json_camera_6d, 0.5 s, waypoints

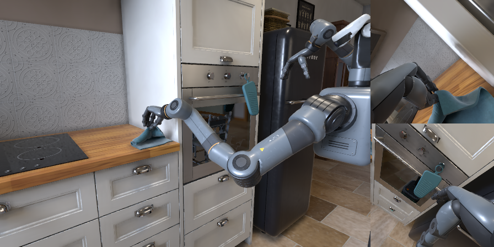R 541 -231 1049, 1 98 19, -60 -15 79, 96, tips 17 -13 122, 29 106 123, 6 107 125, -18 107 121. L -167 4 1008, -51 71 49, 56 70 -43, 0, tips 16 -32 124, 24 -49 124, 6 -44 123, -13 -47 121. Camera 1201, -1 -98 -19
{"right": {"position": [0.541, -0.231, 1.049], "rotation": [-0.801, 0.126, -0.585, -0.599, -0.147, 0.787], "gripper": 0.096, "thumb": [0.017, -0.013, 0.122], "index": [0.029, 0.106, 0.123], "middle": [0.006, 0.107, 0.125], "ring": [-0.018, 0.107, 0.121]}, "left": {"position": [-0.167, 0.004, 1.008], "rotation": [0.653, -0.058, 0.755, 0.563, 0.703, -0.434], "gripper": 0.000, "thumb": [0.016, -0.032, 0.124], "index": [0.024, -0.049, 0.124], "middle": [0.006, -0.044, 0.123], "ring": [-0.013, -0.047, 0.121]}}

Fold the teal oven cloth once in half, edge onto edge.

{"right": {"position": [0.541, -0.231, 1.049], "rotation": [-0.801, 0.127, -0.585, -0.598, -0.147, 0.788], "gripper": 0.096, "thumb": [0.017, -0.013, 0.122], "index": [0.029, 0.106, 0.124], "middle": [0.006, 0.107, 0.125], "ring": [-0.018, 0.107, 0.121]}, "left": {"position": [-0.212, -0.001, 1.055], "rotation": [0.798, -0.093, 0.595, 0.518, 0.611, -0.599], "gripper": 0.000, "thumb": [0.018, -0.046, 0.119], "index": [0.023, -0.041, 0.121], "middle": [0.006, -0.043, 0.123], "ring": [-0.012, -0.047, 0.121]}}
